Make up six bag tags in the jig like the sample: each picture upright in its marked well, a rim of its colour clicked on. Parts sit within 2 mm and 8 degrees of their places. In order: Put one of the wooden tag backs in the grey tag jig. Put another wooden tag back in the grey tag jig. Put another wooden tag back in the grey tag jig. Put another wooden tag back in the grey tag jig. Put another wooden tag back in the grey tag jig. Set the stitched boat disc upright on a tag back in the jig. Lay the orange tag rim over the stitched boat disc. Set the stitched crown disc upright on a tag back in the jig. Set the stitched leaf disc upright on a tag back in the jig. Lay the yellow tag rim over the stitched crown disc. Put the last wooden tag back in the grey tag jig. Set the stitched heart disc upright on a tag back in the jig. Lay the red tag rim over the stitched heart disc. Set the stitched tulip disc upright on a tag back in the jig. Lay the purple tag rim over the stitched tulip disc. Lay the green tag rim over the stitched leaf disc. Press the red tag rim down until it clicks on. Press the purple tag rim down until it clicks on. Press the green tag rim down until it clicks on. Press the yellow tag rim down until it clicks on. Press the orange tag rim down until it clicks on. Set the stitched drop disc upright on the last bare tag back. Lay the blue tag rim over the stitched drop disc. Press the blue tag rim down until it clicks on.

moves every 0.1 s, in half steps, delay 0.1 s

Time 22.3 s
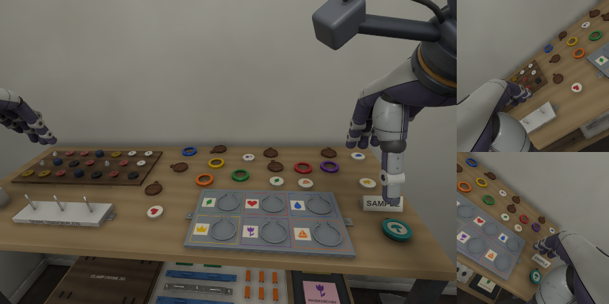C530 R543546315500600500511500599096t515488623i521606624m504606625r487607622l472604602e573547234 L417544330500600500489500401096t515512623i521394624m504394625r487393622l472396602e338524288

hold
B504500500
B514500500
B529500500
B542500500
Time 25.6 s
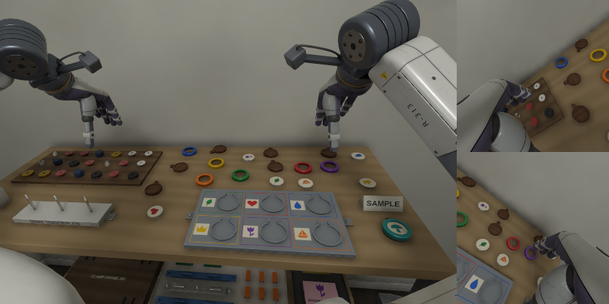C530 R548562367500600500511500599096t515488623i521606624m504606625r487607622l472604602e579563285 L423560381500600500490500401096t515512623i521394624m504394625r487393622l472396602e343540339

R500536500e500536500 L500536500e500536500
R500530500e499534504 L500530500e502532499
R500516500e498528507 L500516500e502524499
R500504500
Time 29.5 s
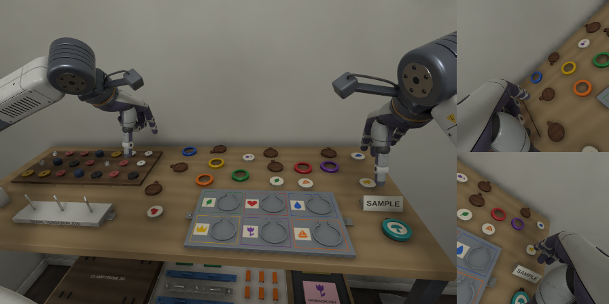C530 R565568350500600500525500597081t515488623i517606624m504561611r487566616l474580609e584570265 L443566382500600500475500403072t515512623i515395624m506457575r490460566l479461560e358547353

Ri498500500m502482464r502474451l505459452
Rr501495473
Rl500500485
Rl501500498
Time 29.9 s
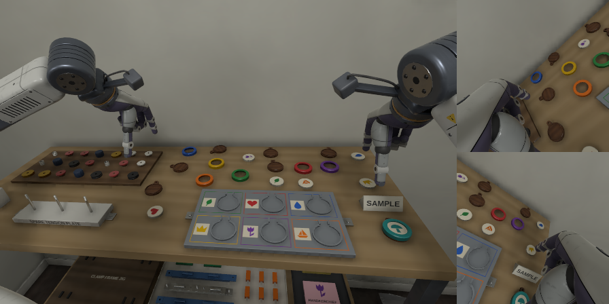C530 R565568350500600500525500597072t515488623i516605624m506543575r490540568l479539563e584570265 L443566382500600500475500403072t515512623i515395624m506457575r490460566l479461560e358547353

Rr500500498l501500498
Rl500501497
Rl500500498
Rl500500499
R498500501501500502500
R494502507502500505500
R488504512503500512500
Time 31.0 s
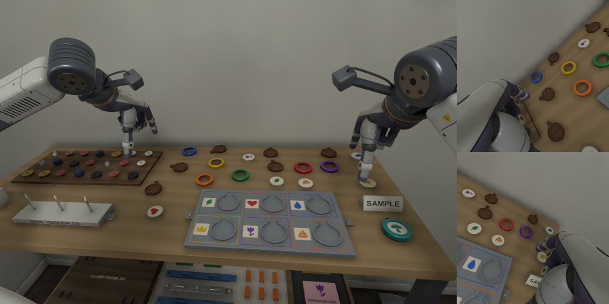C530 R558570356481598504527501596072t515488623i515606624m506543575r490540566l479539560e583570267 L443566382500600500475500403072t515512623i515395624m506457575r490460566l479461560e358547353

R451502543508508549500e496510511
R445498548506510559500e495510513
R443490553505512566500e496506515
R444482557503516573500e495506518
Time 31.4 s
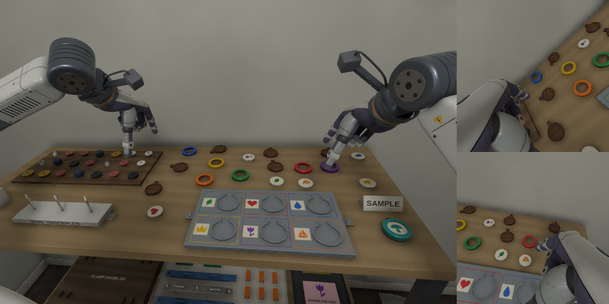C530 R545568366443582511532509594072t515488623i515606624m506543575r490540566l479539560e582572270 L443566382500600500475500403072t515512623i515395624m506457575r490460566l479461560e358547353

R450474559500520581500e493512518
R457468562495524589500e493510518
R471462569492528595500e491514519
R487456575486530602500e490512522
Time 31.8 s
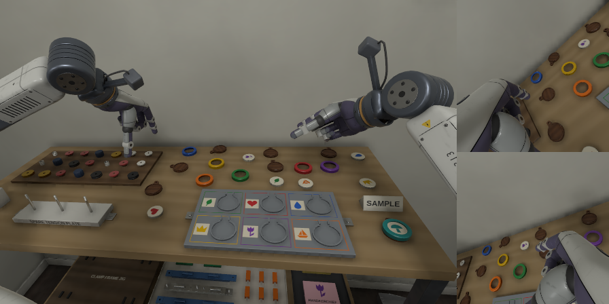C530 R535561378411541521534530589072t515488623i515606624m506543575r490540566l479539560e581574273 L443566382500600500475500403072t515512623i515395624m506457575r490460566l479461560e358547353

R507456580482532608500e489512525
R533462586478536614500e488514523
R561474589473540619500e488514523
R587490589471542624500e486518523
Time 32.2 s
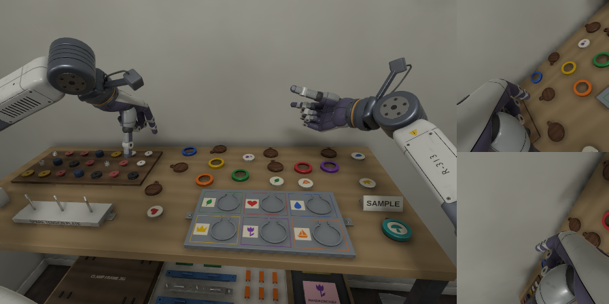C530 R542549400420462547511568573072t515488623i515606624m506543575r490540566l479539560e578577280 L443566382500600500475500403072t515512623i515395624m506457575r490460566l479461560e358547353

R606508587470544631500e486514523
R614526577471542633500e486510523
R607536560472536630500
R589540544475530627500
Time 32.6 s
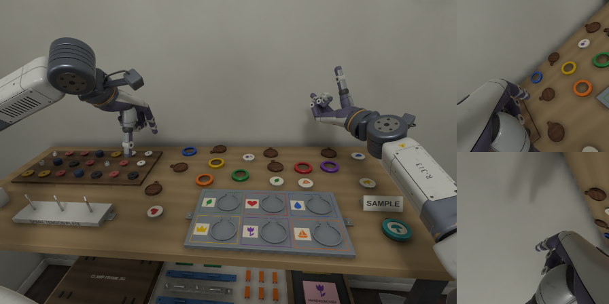C530 R568552417495432573460569561072t515488623i515606624m506543575r490540566l479539560e575580285 L443566382500600500475500403072t515512623i515395624m506457575r490460566l479461560e358546353

R567536529481522622500
R548534520485518620500
R531538517488514617500
R521536513491514613500e495490513
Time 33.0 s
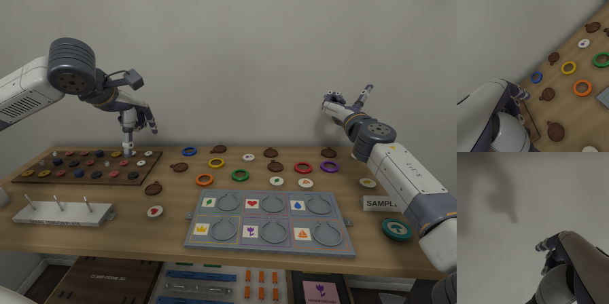C530 R581561422554465576426523563072t515488623i515606624m506543575r490540566l479539560e573578289 L443566382500600500475500403072t515512623i515395624m506457575r490460566l479461560e358547353

R513542510492514612500e497484512
R507542506495516609500e498482510
R505542502496520606500e496486511
R502540499498522606500e496488511
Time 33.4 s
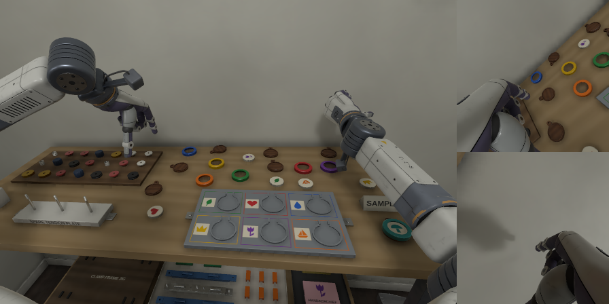C530 R584573423570521569439468572072t515488623i515606624m506543575r490540566l479539560e572576291 L443566382500600500475500403072t515512623i515395624m506457575r490460566l479461560e358546353

R500536496498524601500e498484510
R499534492500528596500e499482507
R498528490502530589500e499482507
R495526489502532584500e498484510
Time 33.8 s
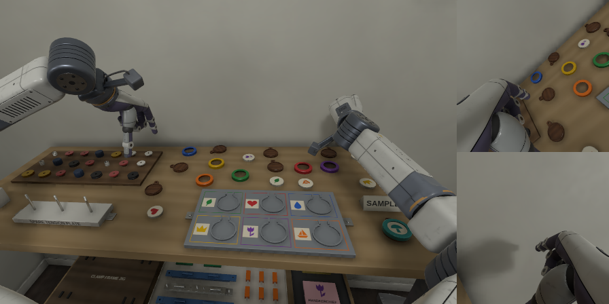C530 R583582421550565557489440579072t515488623i515606624m506543575r490540566l479539560e572572293 L443566382500600500475500403072t515512623i515395624m506457575r490460566l479461560e358546353

R493524488502534580500e499480507
R491524489502534575500e498484505
R490520487502534569500e498484505
R492518486500534565500e498484505
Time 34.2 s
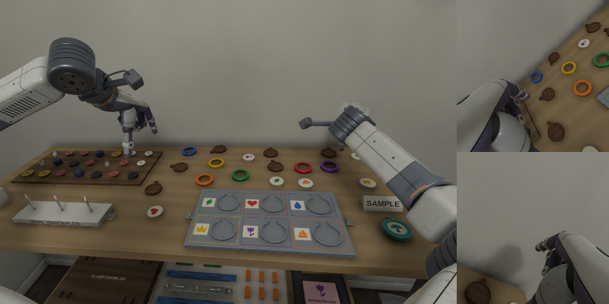C530 R581587419524583550536445575072t515488623i515606624m506543575r490540566l479539560e572570294 L443566382500600500475500403072t515512623i515395624m506457575r490460566l479461560e358547353

R492514486500534559500e497486508
R492514486501534552500e498488505
R490512487500532546500e497488508
R491512484499530542500e499488503
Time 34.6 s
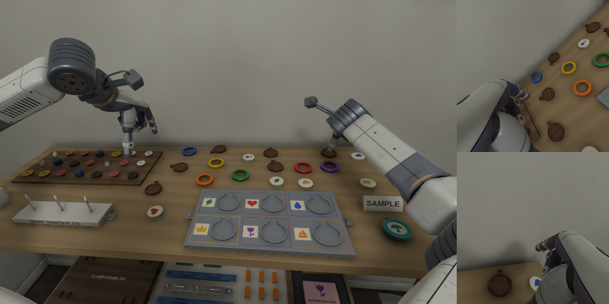C530 R578591415498588547575470559072t515488623i515606624m506543575r490540566l479539560e571566295 L443566382500600500475500403072t515512623i515395624m506457575r490460566l479461560e358547353

R492510486499528538500e499486503
R494508487498526531500e498490505
R493508490499522527500e498496501
R496506491499518522500e499492503
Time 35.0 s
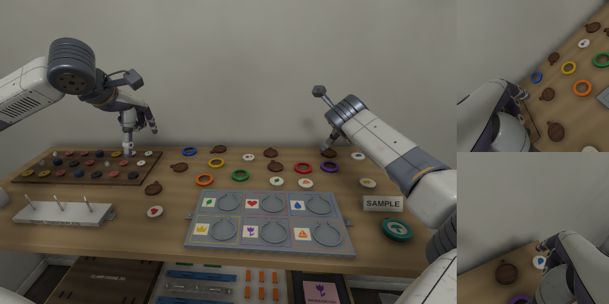C530 R576593412486586549590491543072t515488623i515606624m506543575r490540566l479539560e571564296 L443566382500600500475500403072t515512623i515395624m506457575r490460566l479461560e359547353

R497504493498514516500
R498504495499510512500
R498502496499506507500
R499502498500504504500
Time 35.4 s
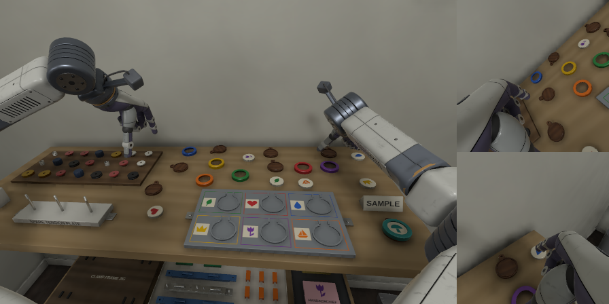C530 R575594411482585549593500536072t515488623i515606624m506543575r490540566l479539560e571564296 L443566382500600500475500403072t515512623i515395624m506457575r490460566l479461560e358546353

hold
hold
hold
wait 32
R488502507499498498500t500504501i500496501 L499510503499492498500t500496501i500508501
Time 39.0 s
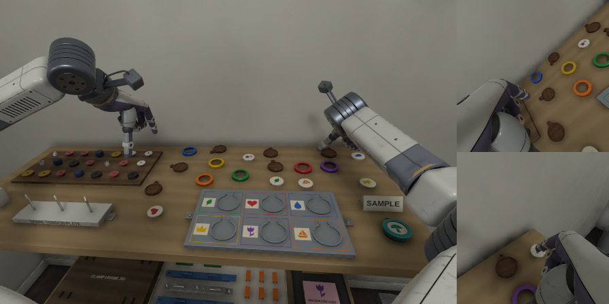C530 R575594411481585550594500535072t515488623i515606624m506543575r490540566l479539560e571564296 L443566382500600500475500403072t515512623i515395624m506457575r490460566l479461560e358546353

R474506516499496498500t500512501i500489501 L496522506500482496500t500488501i500517498
R458514525497492497500i500488501 L494538511499474494500i500516496
R446516532495490498500t500511499i500486495 L491550515498468490500t500488499i500514488
R439518535495490498500t500510494i500487488e469498538 L489556516500464489500t500490494i500506493
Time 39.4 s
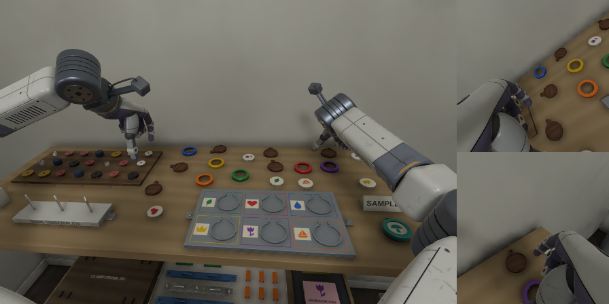C530 R567596416480586547592500540052t515500624i516591624m506543575r490540566l479539560e567565301 L442573384505600500492500400049t515500624i515415619m506457575r490460566l479461560e358550353

R439518535495490498500t500511488i500494492e467494539 L489556516500462489500t500490490i500504494
R441516535495490498500t500505494i500497493 L491554515500464491500t500496494
R441516535495490498500t500503494 L493554514502464490500t500496493i500501498
R439518535497490497500t500504498i500496498m500500499 L493556514502464490500t500494499i501505499m500500499r500500499l500500499
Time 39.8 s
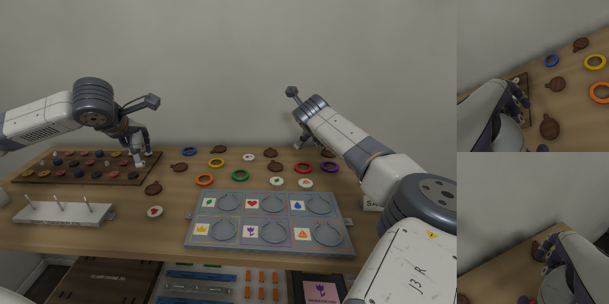C530 R554600423478588542589500546038t515510615i516582614m506543575r490540566l479539560e559564310 L441585388512599503520500402038t516490616i515419613m506457575r490460566l479461560e358556354

R439516535497490497500t500510497i500491498m500500497r500501498l500500498 L492554517502464490500t500498497i500500499r500499500
R439508535497490497500t499500498i499500500m500501500r500501500l500500499 L492554517503464492500t500500498e506522504
R439502535497490497500m500500501r500500501 L491554515505464491500r500500501
R439504535497490497500i500505500l501500501 L493552514505464491500m500500501
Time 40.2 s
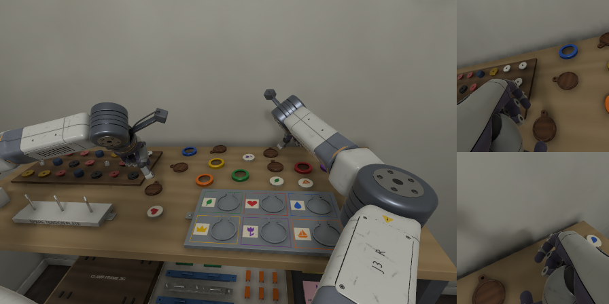C530 R541602430477590537585500553033t515513612i515580613m506544574r490540565l478539559e549565318 L439597391518598509545500411035t516488612i515419612m506457574r490460566l479461559e360562355

R441512535494492496500 L492550512505464491500
R451522528497492497500 L494544511504470494500
R465526520497494499500 L495536509505478496500
R483520512 L497520503504488498500
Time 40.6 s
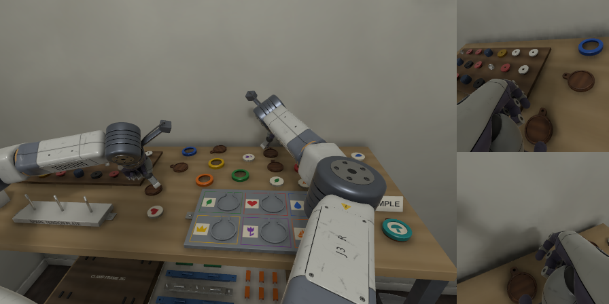C530 R530606436476591533582500558036t515511612i515581613m506543574r490540566l479539560e538566324 L438606394520597516563500423035t516488612i515419612m506457575r490460566l479461559e363568355

hold
hold
hold
R498510496e505498498 L498508501
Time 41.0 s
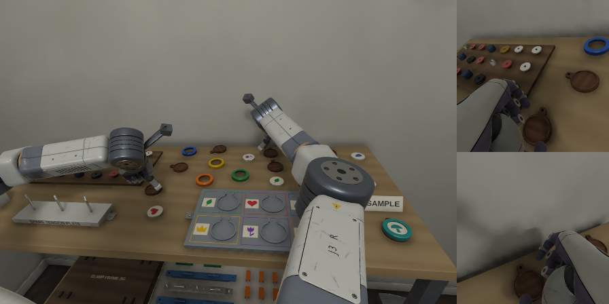C530 R530607437476591533581500558036t515511612i515581613m506543574r490540566l479539560e537566324 L438607394520596517565501424035t516488612i515419612m506457575r490460566l479461559e363569355

R496522495 L496520502497500499500
R496528495 L496528502
R497530499 L498528501500500500500
R500526500 L500524500
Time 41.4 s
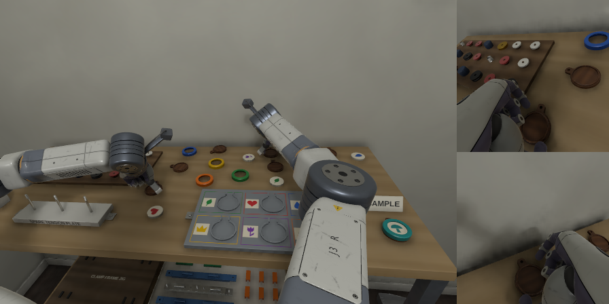C530 R529612436476591533582500558036t515511612i515581613m506543574r490540566l479539560e538567324 L437611394520597516565500424035t516488612i515419612m506457575r490460566l479461559e362570355

R500518500 L500516500
R500508500 L500508500
hold
Lt499500500
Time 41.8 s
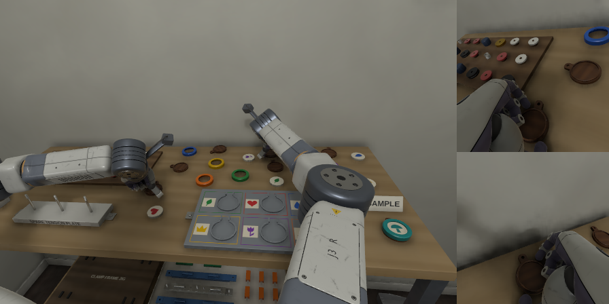C530 R529615436476591533581500558036t515512612i515581613m506543574r490540566l479539560e537569324 L437614394520597517565500424035t516488612i515419612m506457575r490460566l479461559e362572355

hold
Rt501506495i501495495 Lt500495495i501505495
hold
L500500500
Rt501503498i500497499 Lt501496498i501504499
Rt500502499i500497499r500500499 Lt500499499m500500499r500500499
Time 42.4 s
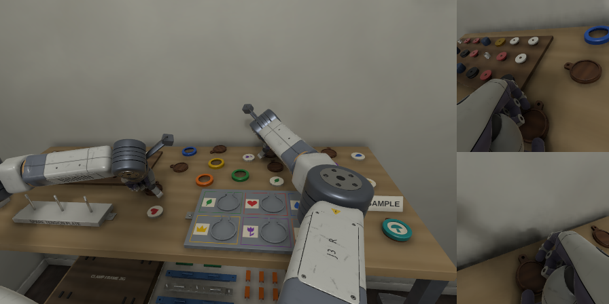C530 R529615436476591533581500558029t516517607i516577608m506543574r490540566l479539560e537570324 L437614394520597517565500424029t516483607i516423608m506457575r490460566l479461559e362572355

Rt500503499i500495499m500500497r500500497l500500498 Lt500497499i501505499m500500497r500500497l500499498
Ll501500497
Rm500500497r500500497l500500497 Lm500500497r500500497l501500497
R500498500m500500497r500500497 L500496500m500500497r500500497l500500498
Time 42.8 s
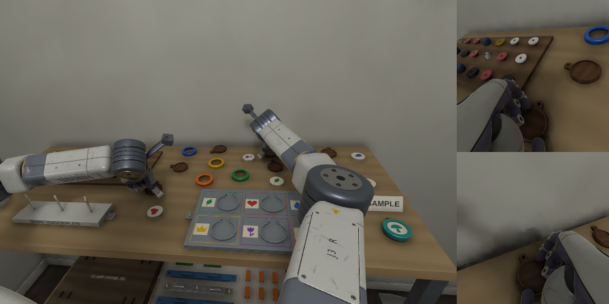C530 R529615436476591533581500558028t516517607i516578608m506543572r490540564l479539558e537570324 L437614394520597517565500424029t516483607i517423608m506457572r490460564l479461557e362572355

R500486500m500500497r500500497l501500498 L500486500
R502472495m500500497l501501498 L504472498m500500497r500499497l500499498
R506454480 L515456489e510466509
R512444462t499503499m500501498r500501498l500501498 L529446476500502500500e523444514
